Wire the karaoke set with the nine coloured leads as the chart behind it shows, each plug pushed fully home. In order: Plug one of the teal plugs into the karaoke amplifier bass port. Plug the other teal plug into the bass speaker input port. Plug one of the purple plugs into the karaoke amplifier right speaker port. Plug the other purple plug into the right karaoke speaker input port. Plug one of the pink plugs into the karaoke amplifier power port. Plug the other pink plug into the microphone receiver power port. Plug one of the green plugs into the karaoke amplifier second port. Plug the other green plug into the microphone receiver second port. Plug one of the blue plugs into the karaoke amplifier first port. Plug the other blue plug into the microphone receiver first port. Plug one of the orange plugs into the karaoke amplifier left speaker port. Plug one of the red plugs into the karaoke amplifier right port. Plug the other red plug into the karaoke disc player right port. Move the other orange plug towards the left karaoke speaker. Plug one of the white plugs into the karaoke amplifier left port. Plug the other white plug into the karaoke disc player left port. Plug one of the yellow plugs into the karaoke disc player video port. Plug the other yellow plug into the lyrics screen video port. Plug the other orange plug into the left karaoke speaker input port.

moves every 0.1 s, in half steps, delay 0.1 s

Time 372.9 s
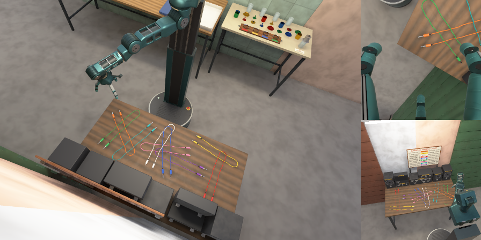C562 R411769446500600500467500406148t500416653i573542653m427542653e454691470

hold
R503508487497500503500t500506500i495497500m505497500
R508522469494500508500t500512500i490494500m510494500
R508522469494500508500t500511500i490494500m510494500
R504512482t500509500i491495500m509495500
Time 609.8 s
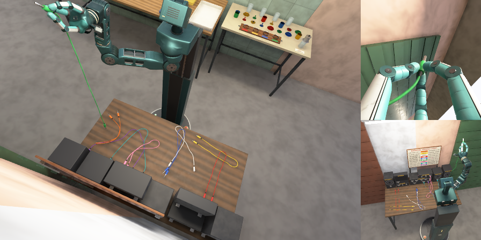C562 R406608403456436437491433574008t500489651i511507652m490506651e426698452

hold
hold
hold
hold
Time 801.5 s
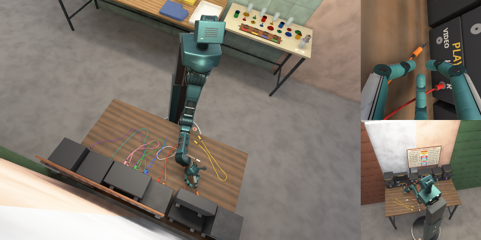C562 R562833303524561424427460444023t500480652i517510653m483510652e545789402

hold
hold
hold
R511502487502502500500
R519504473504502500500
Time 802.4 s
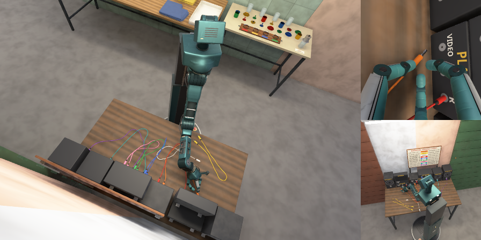C562 R566835296523564427427462443023t500480652i517510653m483510652e546785394

R507520486
R502522494
R500516496
R500512500
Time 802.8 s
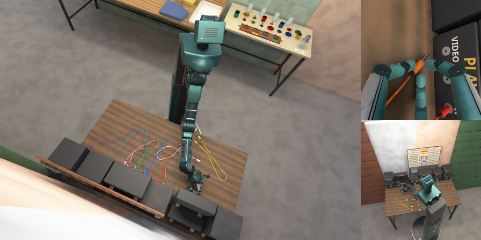C562 R568839293523564427427462443023t500480652i517510653m483510652e546782389

R500506500
hold
hold
Rt500501501i497498500m502499501
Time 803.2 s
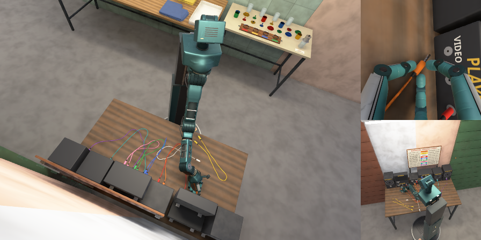C562 R568840292523564427427462443022t500481652i517510653m483510652e546782389

Rt500503501i495497500m503498501
Rt500504501m504498500
Rt500504500i495497500m505497500
Rt500501500i498499499m503498499
Rt500504498i495497497m507496496
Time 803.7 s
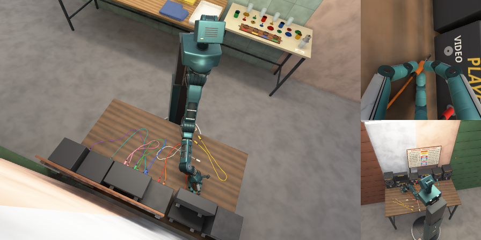C562 R568841292523564427427462443013t500485653i512507653m486508653e546782389

Rt500507496i492495494m511494493
Rt500508496i492495495
hold
R500498504i498499499
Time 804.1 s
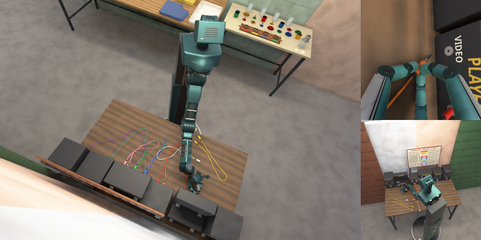C562 R568841292523564427427462443006t500486652i504503648m488507652e546782389

R502496508
R501494516t500505498i502501501m506496497
R503492524
R502492530t500505497
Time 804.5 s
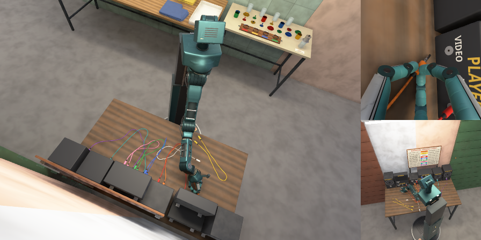C562 R568840294523565427427462443006t500485652i504502648m488507652e546783391

R504492532t500503498i503502502m503498498
R504488532m503497498
R505480526
R503472516m504497498
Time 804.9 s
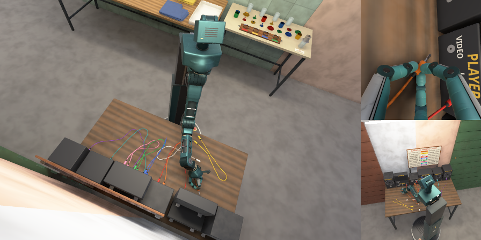C562 R569838301523565427427462443009t500485652i507504650m487508652e547788399

R500468506
R500478502
R500492500
hold
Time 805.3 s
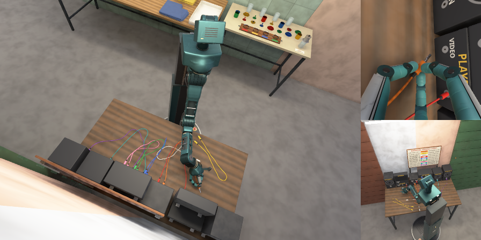C562 R569832303523564427427462443010t500485652i508505650m487508652e547789401

hold
R512480497500502500500
R531464490500506500500
R561466481500514502500
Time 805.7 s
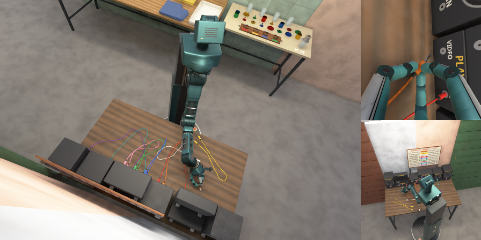C562 R571829303522564427426462444010t500485652i508505650m487508652e548789401

R587478475500520502500
R600492469498524500500
R602504467498524500500i499500500m504497498
R600518469500522500500t500504498i498499499m505496497
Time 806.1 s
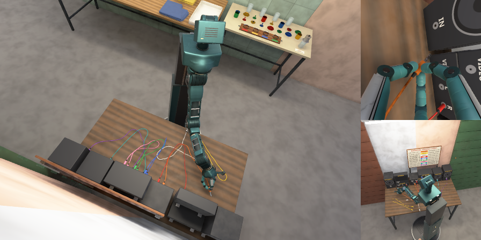C562 R589826297510564424419461456010t500485652i508505650m487508652e555787398

R596528471500522500500t500505498i497498498m507495497
R577538478498518500500t500506497i496498498m508495496
R559544483498512500500t500507497i496498498m508494496
R533544490500508498500t500508497i497498498m509494495
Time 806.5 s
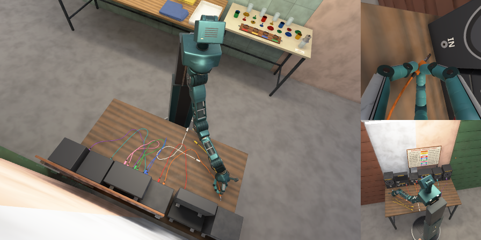C562 R609834291498564423413461470006t500485652i504503648m487507652e569780390

R514536497m509494495
R502522500m509494495
Rt500506497i501500500m508494496
Rt500505498i502501502m506495497
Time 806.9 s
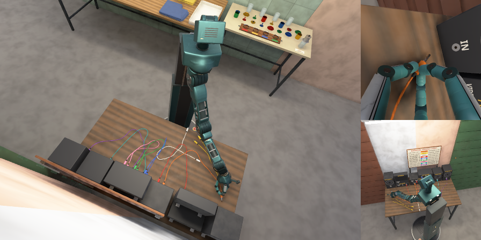C562 R611839290497564423412462471006t500486652i504502648m487507652e571778388

Rm506495497
Rt500503498i503501501m504496497
R500502500i503502501m503497498
R500506500m503497498
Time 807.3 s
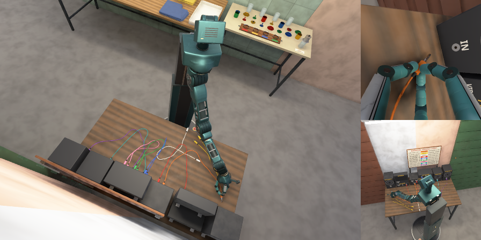C562 R611839290497564423412462471008t500485652i506503649m487507652e571778388

R500510500t500502499i501500500m502498499
Rt500501500i499499500m501499500
Rt500499500m499500500
Rt500499500i500500499
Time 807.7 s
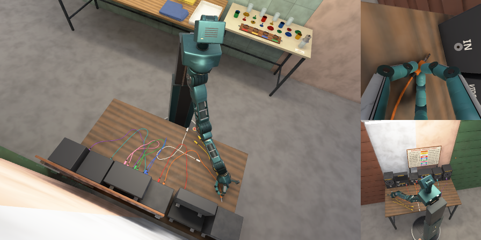C562 R611840290497564423412462471010t500485652i507504650m486508653e571778387

Rt500498500i502501500m499501500
Rt500497500i503502500m498501500
Rt500497500m497501500
Ri505503501
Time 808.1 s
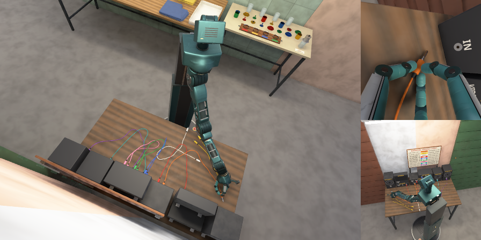C562 R611840290497564423412462471014t500482652i509505649m485509653e571778387

R500498500i505503502
R500488500
R500476506i503502501
R494466532i503502501
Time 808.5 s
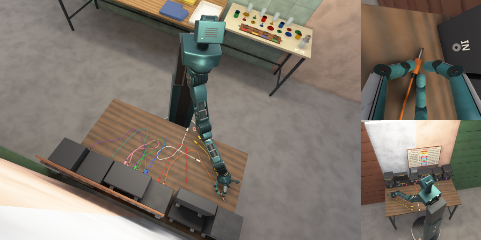C562 R611838291497564423412462471020t500480652i514508651m483510653e571779389

R489464551
R490478540i502501501
hold
hold
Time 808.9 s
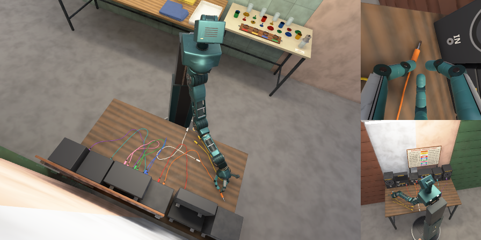C562 R609833298497564423412462471022t500480652i516509652m483510653e568785397

hold
hold
R497480518500498502500i499500500m501499499
R490462538498494502500t500501500
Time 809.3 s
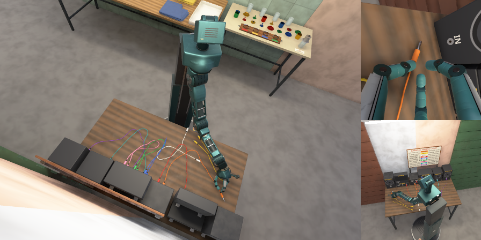C562 R609833298497564423412462471022t500480652i516509652m483510653e568784397

R471460557496482500500
R452468568492472500500
R442482569492466500500
R441494563492464498500
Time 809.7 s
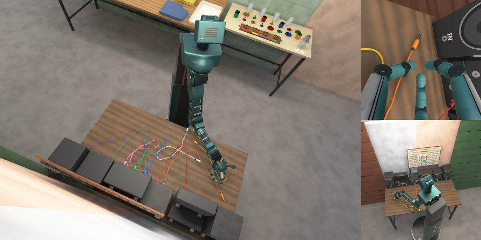C562 R602825311509561421418460459020t500481652i516509652m484509652e561791408

R441504555490462497500i501500500
R443508549490464497500
R450510543492468498500
R456510536494472498500
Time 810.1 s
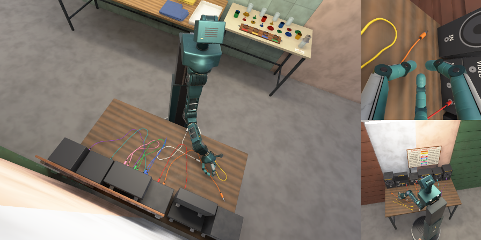C562 R591825322531556423431458441021t500481652i516509652m484509652e552795420

R467508526496480498500
R477506517498486498500
R487504509
hold
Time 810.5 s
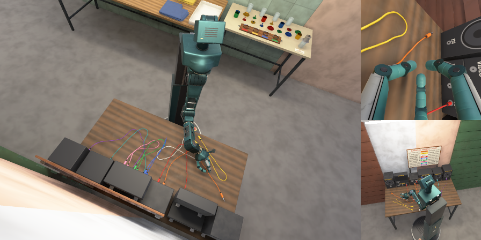C562 R584827328543553427439458433021t500481652i516509652m484509652e549795424

hold
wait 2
Re500490502
R500502500e500480502
Re500474502
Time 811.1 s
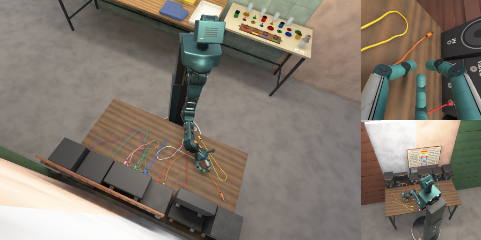C562 R584826328543553427439458433021t500481652i516509652m484509652e549793424

Re500472502
Re500466502
Re500462500
Re500460498
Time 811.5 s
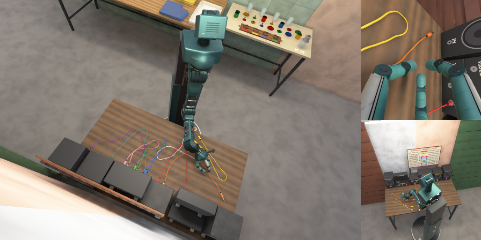C562 R584827328543553427439458433021t500481652i516509652m484509652e549786424

Re500460498
Re500458496
Re500458494
Re500460494
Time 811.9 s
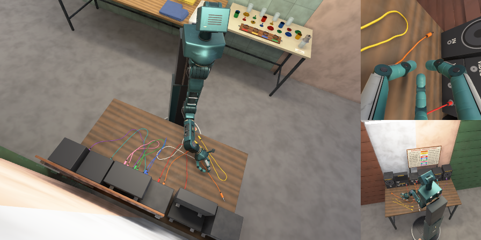C562 R584827328543553427439458433021t500481652i516509652m484509652e549779424

R500498500e500466494
Re500472494
Re500478494
hold
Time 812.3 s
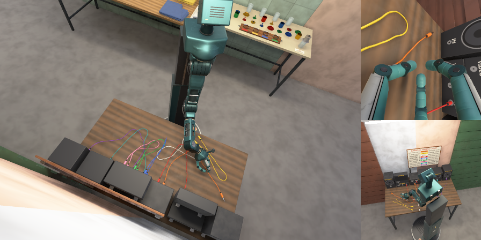C562 R584827328543553427439458433021t500481652i516509652m484509652e549771422

hold
hold
hold
R487500511500492500500
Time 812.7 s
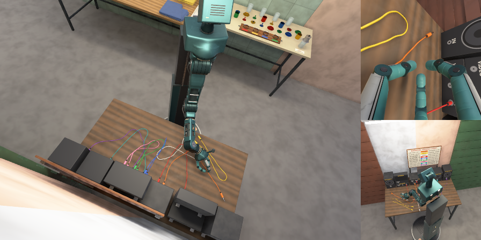C562 R584827328543553427439458433021t500481652i516509652m484509652e549770422

R475500525500482500500
R460500536500474502500
R450502543502470502500
R446504545502468502500
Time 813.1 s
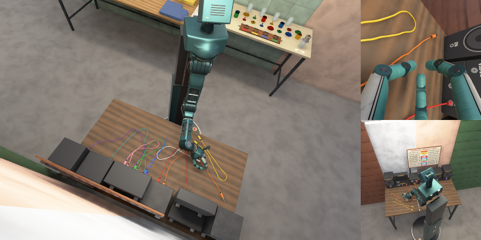C562 R578827334553553434449457425021t500481652i516509652m484509652e548770422

R446506545502466502500
R448508545502466502500
R450510545502466502500
R454514542502470502500
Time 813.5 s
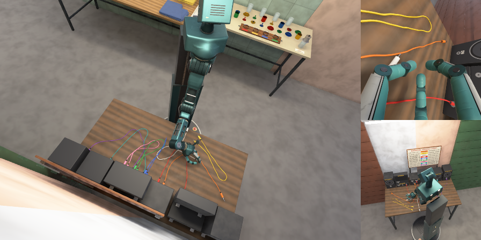C562 R567828345567555449470458415021t500481652i516509652m484509652e544770419

R460518532502474502500
R473522523502482502500
R483522515502488502500
R494516508
